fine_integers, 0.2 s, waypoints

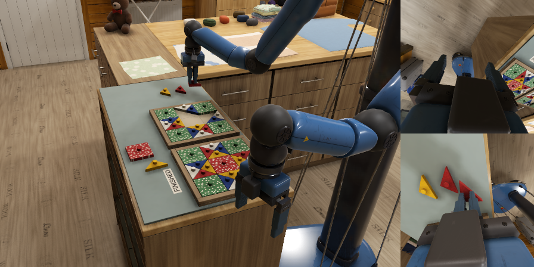R 187 -699 951, 1 -1 -100, -92 40 -1, 12. L 632 118 1052, 0 0 -100, 0 -100 0, 94. Base. Camera 1080 471 1610, -53 -66 -54, -78 62 2
18670,-69887,95100,17234,-26240,215,1231,63154,11758,105249,-31401,25,-2,9400,0,0,0

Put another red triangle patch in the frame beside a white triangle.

21354,-67616,95039,22386,-22026,141,48,63178,11768,105235,-31407,25,-3,9400,-26,-76,-3
